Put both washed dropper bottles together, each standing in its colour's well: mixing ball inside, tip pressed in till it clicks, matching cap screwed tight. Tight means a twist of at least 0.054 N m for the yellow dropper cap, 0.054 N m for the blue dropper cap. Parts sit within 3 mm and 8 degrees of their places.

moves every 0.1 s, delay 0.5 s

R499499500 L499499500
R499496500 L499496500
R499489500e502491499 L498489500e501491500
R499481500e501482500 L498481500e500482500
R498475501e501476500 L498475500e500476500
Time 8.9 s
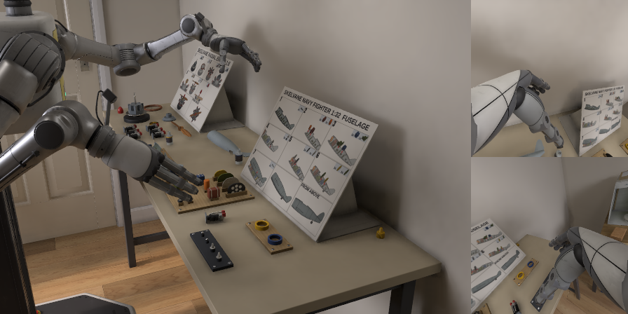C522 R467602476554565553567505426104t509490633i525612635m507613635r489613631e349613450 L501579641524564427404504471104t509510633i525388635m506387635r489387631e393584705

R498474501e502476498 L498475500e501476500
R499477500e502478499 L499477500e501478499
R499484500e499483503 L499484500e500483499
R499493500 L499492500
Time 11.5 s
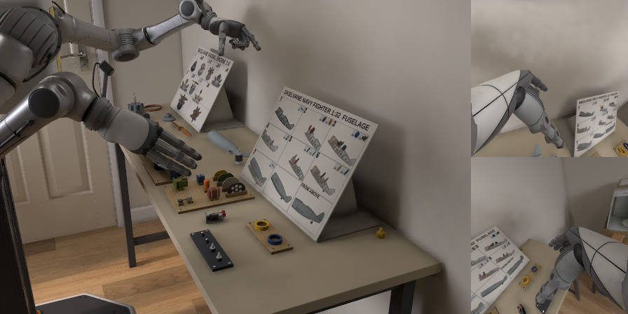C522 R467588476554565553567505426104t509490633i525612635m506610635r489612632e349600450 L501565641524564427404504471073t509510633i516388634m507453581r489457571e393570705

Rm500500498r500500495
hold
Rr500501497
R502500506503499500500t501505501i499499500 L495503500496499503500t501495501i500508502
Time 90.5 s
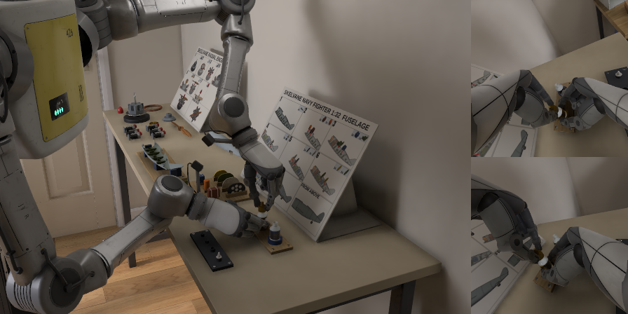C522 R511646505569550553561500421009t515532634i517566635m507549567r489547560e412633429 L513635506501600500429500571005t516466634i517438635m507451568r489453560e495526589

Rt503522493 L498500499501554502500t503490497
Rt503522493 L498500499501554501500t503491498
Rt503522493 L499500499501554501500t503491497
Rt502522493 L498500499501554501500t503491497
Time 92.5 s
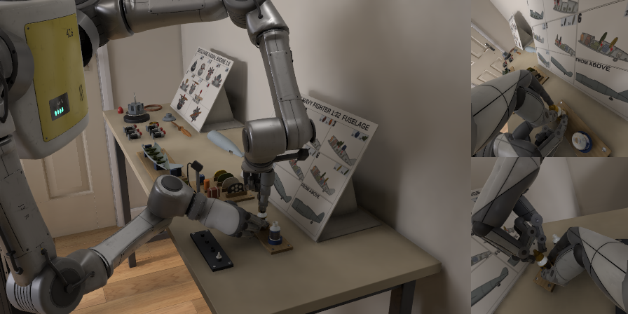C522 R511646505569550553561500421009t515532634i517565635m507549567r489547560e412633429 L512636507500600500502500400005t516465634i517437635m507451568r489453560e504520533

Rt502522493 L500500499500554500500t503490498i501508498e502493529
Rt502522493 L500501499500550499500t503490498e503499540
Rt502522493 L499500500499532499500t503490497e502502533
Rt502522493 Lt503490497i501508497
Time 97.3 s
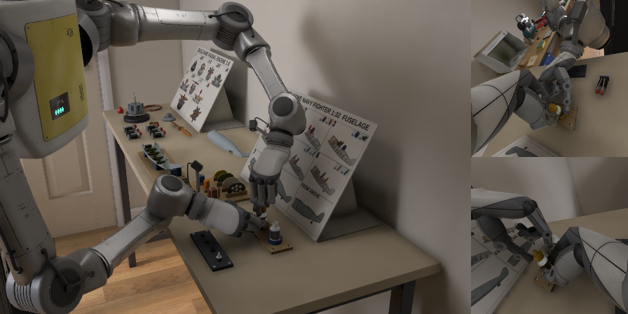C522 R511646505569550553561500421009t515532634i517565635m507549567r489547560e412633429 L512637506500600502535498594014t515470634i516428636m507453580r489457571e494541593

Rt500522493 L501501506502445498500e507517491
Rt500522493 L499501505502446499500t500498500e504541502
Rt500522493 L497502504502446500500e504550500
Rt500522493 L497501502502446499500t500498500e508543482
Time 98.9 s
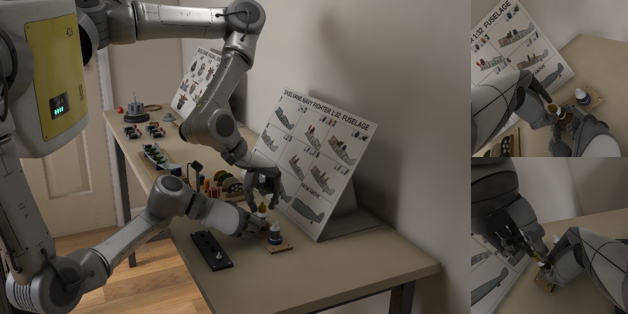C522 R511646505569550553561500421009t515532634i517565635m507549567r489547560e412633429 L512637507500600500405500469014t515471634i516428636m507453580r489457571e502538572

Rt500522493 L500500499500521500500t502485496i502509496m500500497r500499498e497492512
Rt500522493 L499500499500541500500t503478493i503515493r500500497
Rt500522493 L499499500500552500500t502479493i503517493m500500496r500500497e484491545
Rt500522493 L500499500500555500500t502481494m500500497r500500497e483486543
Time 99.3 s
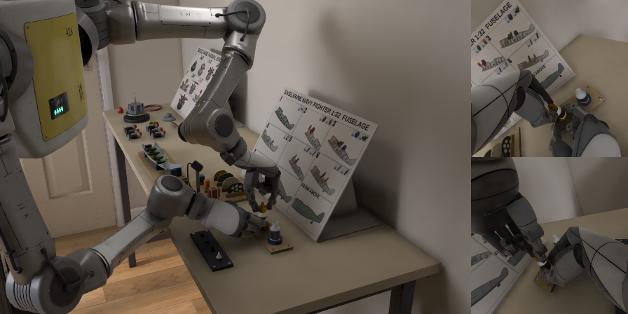C522 R511646505569550553561500421009t515532634i517565635m507549567r489547560e412633429 L512637507501600500405501469007t516467635i517434636m507453580r489457571e502538571

Rt500522493 L500499499499555500500t502482494m500500497r500500497e485481531
R500501500t499522493 L499499498499555501500t502482494m500500497r500500497
Rt499522493 L499499499499554501500t502481494m500500497r500499497
Rt499522493 L499499500499554501500t502481494m500500497r500499497
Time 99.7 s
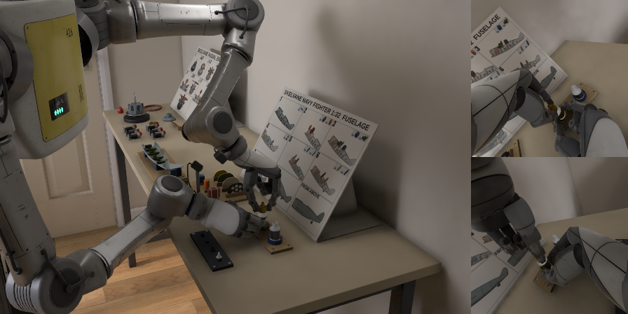C522 R511646505569550553561500421009t515532634i517565635m507549567r489547560e412633429 L513637507501600501401501488005t516466634i517437635m507453579r489456570e501535576

Rt499522493 L498499500499555501500t502481494m500500497r500499497
Rt499522493i504479492 L498499500500555501500t502481494m500500497r500499497
Rt499522493 L499499500500554501500t502481494m500500497e508512486
Rt499522493 L499499499500554502500t501481494m500499497r500499499
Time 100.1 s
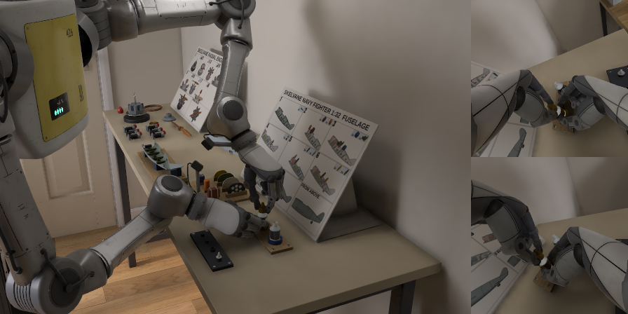C522 R511646505569550553561500421009t515532634i517565635m507549567r489547560e412633429 L513637506501600501427500569004t516465634i517437635m507453574r489457565e495529590

R501501500t499522493 L498499499500554502500t501481494r500499499
Rt499522493 L498499499501554501500t501481494
R501502500t499522493 L499498499501554501500t501481494
Rt499522493 L499499499501554501500t501481494
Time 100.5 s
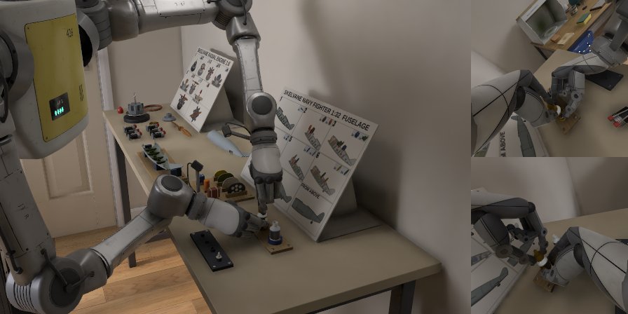C522 R511646505569550553561500421009t515532634i517565635m507549567r489547560e412633429 L512637506502600500497500600004t516465634i517437635m507452571r489455562e494529592

Rt499522493 L499499499501555500500t501481494
R501501500t499522493 L499498500502555500500t501481494
Rt499522493 L499498500502554500500t501481494
Rt499522493 L499499499502554500500t501481494
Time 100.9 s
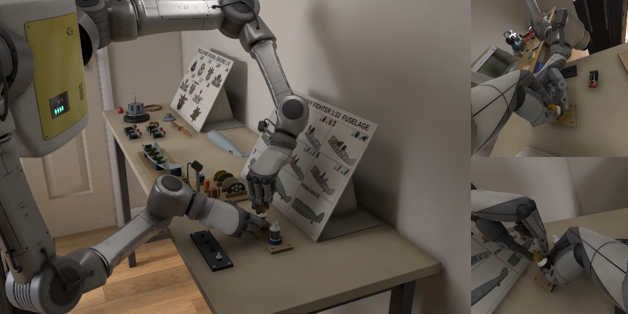C522 R511646505569550553561500421009t515532634i518565635m507549567r489547560e412633429 L512637507501600498569501573004t516465634i517437635m507451568r489454560e499533581

Rt499522493 L499499500502555500500t501481494e502488452
Rt499522493 L499498500502555499500t501481494
Rt500522493 L499498500502554499500t501482494
Rt500522493 L500498500501554500500t501482494
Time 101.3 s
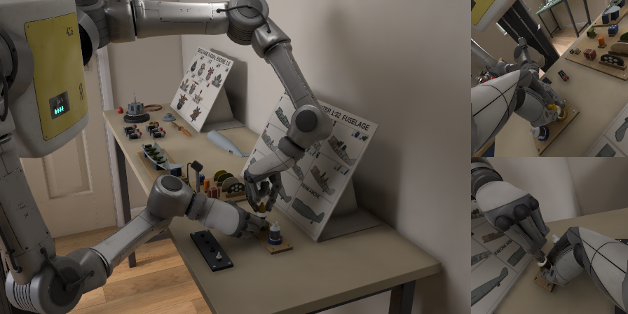C522 R511646505569550553561500421009t515532634i518565635m507549567r489547560e412633429 L512637507499600498600501503004t516465634i517437635m507451568r489454560e504534561

Rt500522493 L500498500501554500500t501482494
Rt500522493 L500498500501555499500t501482494e494477472
Rt500522493 L500498500501555499500t501482494
Rt500522493 L500498500501554499500t501482494e495482487
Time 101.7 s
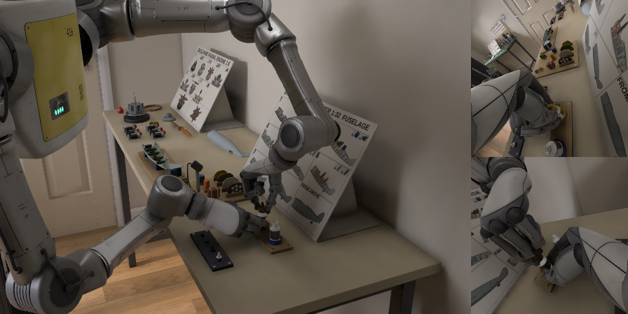C522 R511646505569550553561500421009t515531634i518565635m507549567r489547560e412633429 L511637507499600499573500432004t516465634i517437635m507451568r489454560e505529544

Rt500522493 L500499500501554500500t501482494
Rt500522493 L500499500501554500500t501482494e498488503
Rt500522493 L500498499501555499500t501482494
Rt500522493 L500499499500554499500t501482494e501492520
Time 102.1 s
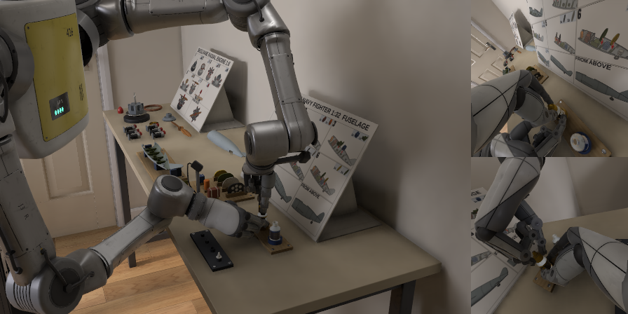C522 R511646505569550553561500421009t515532634i518565635m507549567r489547560e412633429 L512637507499600500503500400004t516465634i517437635m507451568r489454560e504521533

Rt500522493 L500498499500554499500t501482494e502492528
Rt500522493 L500499499500550499500t500482494e503496539
Rt500522493 L499499499500533499500t500482494
Rt501522493 Lt500482494i503518493
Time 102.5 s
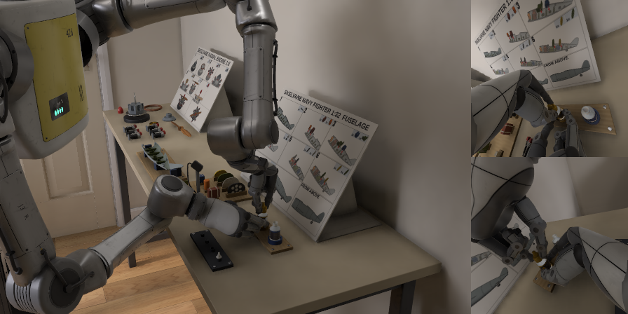C522 R511646505569550553561500421009t515532634i518565635m507549567r489547560e412633429 L512637508499600501432500427004t516465634i517437635m507451568r489454560e502514530

Rt501522493 Lt500482494
Rt501522493i502481493 Lt500482494
Rt501517495i502485495 Lt500486496i502514495
Rt500506499i501495499 Lt500495499i501505499
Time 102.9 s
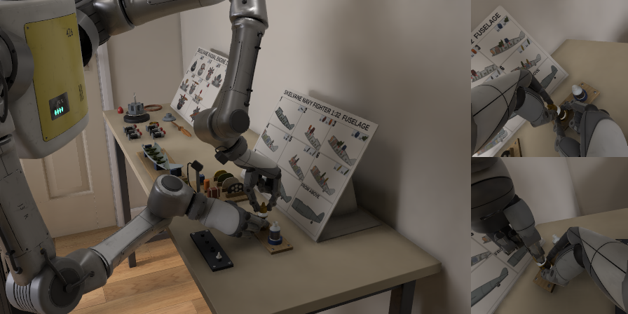C522 R511646505569550553561500421009t515532634i518565635m507549567r489547560e412633429 L513637507500600501400500494004t516464634i517436635m507451568r489454560e503510540

Rt500499500i501500500 Lt500501500i500499500
Ri500501500
Rt500499500 Lt500501500
Ri500501500 Lt500501500i500499500
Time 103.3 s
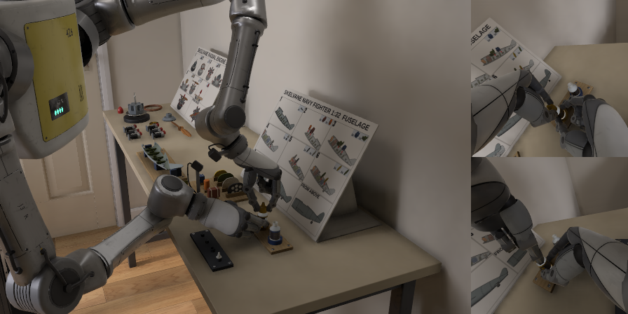C522 R511646505569550553561500421009t515531634i518564635m507549567r489547560e412633429 L512637507501600501400501505004t516464634i517436635m507451568r489454560e503510543

Rt500498500i500503500 Lt500503500i500497500
Rt499494500i500509500m500499503r500499503 L499499500t499507500i499492500m500501503r500501503
Rt498489499i499514499m500498507r500499506 Lt498509500i499490500m500502505r500502506
Rt498486499i499512500m500499509 Lm500501508r500502508
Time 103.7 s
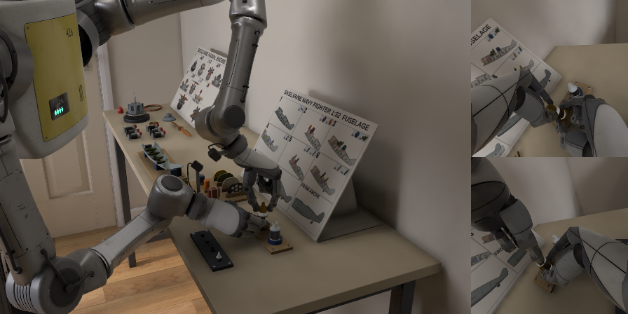C522 R511646505569550553561500421012t515529634i518566636m507549567r489547560e412633429 L513637507501600501400501505007t516466634i517434636m507451568r489454560e503510543

R499499500t499491499i499507500m499499508r500499506 Lm500500505r500502507
Rt500499500m499500506r500498505 Lt500501500m500500503r500501505
Rt501504501r500498504 Lm500500502r500500503
Lm500500502
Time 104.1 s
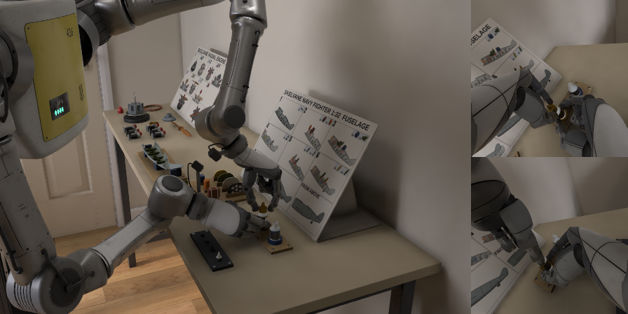C522 R511646505569550553561500421015t515528634i518570636m507549568r489546561e412633429 L513637507501600501400501506011t515469634i517431636m507452568r489454560e503510543

Rm500500501r500500501 Lm500500502r500500501
Rr500500501 Lm500500502
Lm500500502
Lm499500502
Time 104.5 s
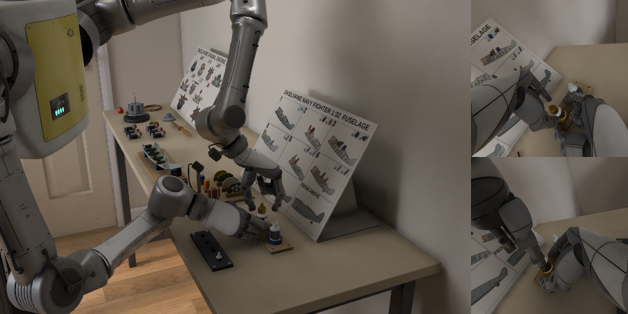C522 R511647505569550553561500421032t513515633i517581635m507547577r489545568e412633429 L513637507501600501400501506022t514476634i516423636m507453575r489457569e503510543

R498498499 L499497500m499500502e500501505
R490490493 L499486500500499500500e499495518
R482482484500499500500 L499475500500495500500e497487520
R480479470499495500500 L498474499499480500500e497489505
R484481457499490501500 L497481497500465500500e499498488
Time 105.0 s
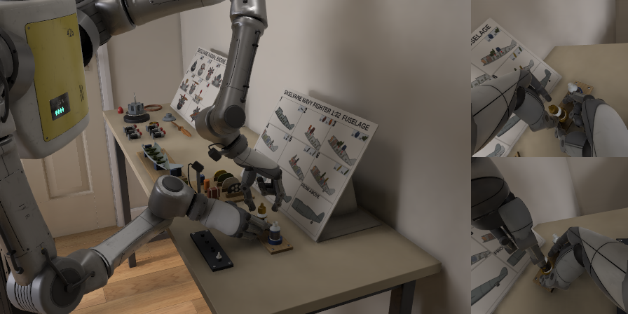C522 R511647505569550553561500421028t514520634i517582635m506547580r489544571e412633429 L513637507501600501400501506022t514476634i516423636m507453578r489457571e503510543

R496488445499488501500e496489432 L497485494500457500500e501505482
R507493439499489501500e502481428 L497486492500455500500
R512495438498490501500e504474428 L495487492500454500500
R512494440498491501500e504469431 L494489492501454500500
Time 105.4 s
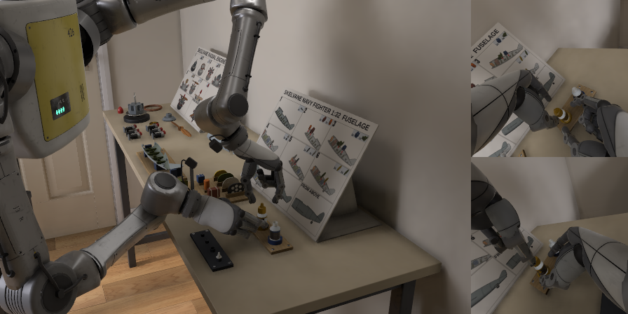C522 R507642501568550554562500422028t514520634i517582635m506547580r489543571e409633426 L513630507501600501400501499021t514476634i516423636m506454580r489457571e502508548

R512490441498491501500e503463434 L492490490501455500500
R511488441498491501500e502458438 L491491489500455500500
R509487444499492501500e500455443 L491492487500455499500
R508486448499492501500e500454450 L490494487500455500500
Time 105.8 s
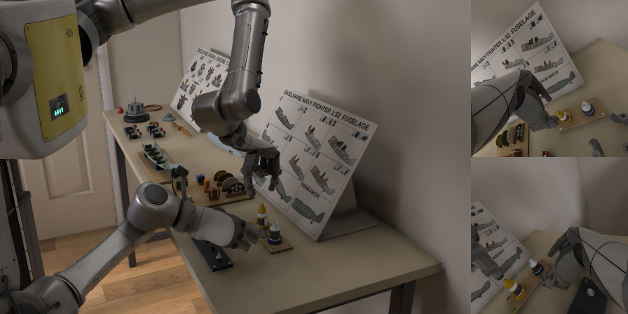C522 R506638478557553563574500433028t514520634i517582635m506547580r489543571e407629400 L512624505501600500419501442021t514476634i516423636m506454580r489457571e502508543

R507486455498493501500e499458460 L489496486499454500500
R505488463498494500500e499463469 L489498486499454500500
R503491473499495500500 L489499485500455499500
R502494480499496500500 L488501485500455499500
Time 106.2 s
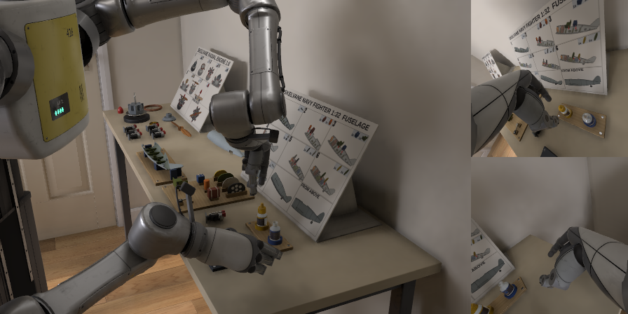C522 R510634453547555569582500443028t514520634i517582635m506547580r489543571e407614372 L509620501501600502472502404021t514476634i516423636m506454580r489457571e503513538

R500496489 L487503484499455500500
R499498496 L487504484499455500500
L487506484499454499500
L487507484499454499500e501515521
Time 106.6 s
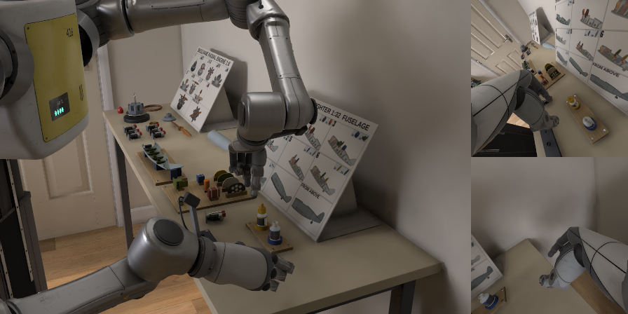C522 R513629435540557572588500452028t514520634i517582635m506547580r489543571e406597354 L504618494500600502536502407021t514476634i516423636m506454580r489457571e504521537

L487508484499454500500e501514524
L487509485499454500500e501513526
L488511486498454500500
L488512487498454499500
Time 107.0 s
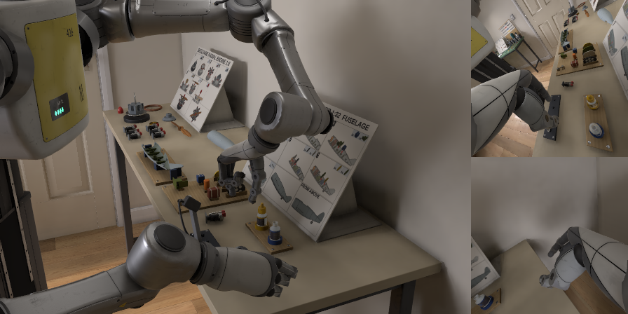C522 R513628431538557573589499454028t514520634i517582635m506547580r489543571e405591350 L499619487500600503585502448021t514476634i516423636m506454580r489457571e505529540

L489513488499454499500
L490513489499455499500
L491514490498454499500
L492514492498454499500
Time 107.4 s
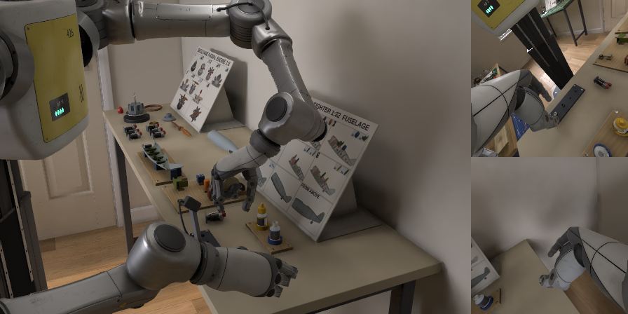C522 R513628431538558572589499454028t514520634i517582635m506547580r489543571e405591349 L495622481499600503600501503021t514476634i516423636m506454580r489457571e506534550

L493513494498454499500
L494513496498457499500
L496513498498468499500
L498513500499480499500
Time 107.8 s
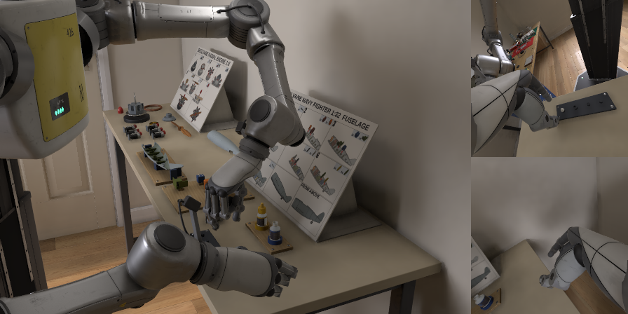C522 R513628431538557573589499454028t514520634i517582635m506547580r489543571e405591350 L490628474499600503572499569021t514476634i516423636m506454580r489457571e505536561

L499510501499490499500
hold
hold
L499499502
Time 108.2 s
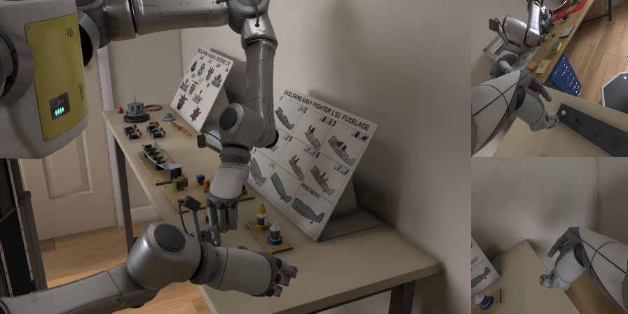C522 R513628431538558572589499454028t514520634i517582635m506547580r489543571e405591350 L488633472499600501523499597021t514476634i516423636m506454580r489457571e504527560

R499499501
hold
hold
hold
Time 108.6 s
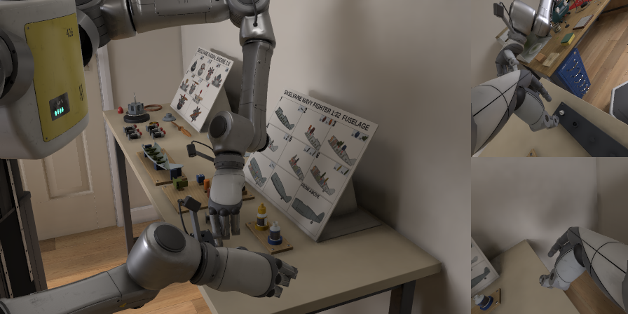C522 R513628431538558572589499454028t514520634i517582635m506547580r489543571e405591350 L488638471499600500505500600021t514476634i516423636m506454580r489457571e505524553

hold
R499499502 L499499502
R499499503 L498499503
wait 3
L499506500t501496500i500505500
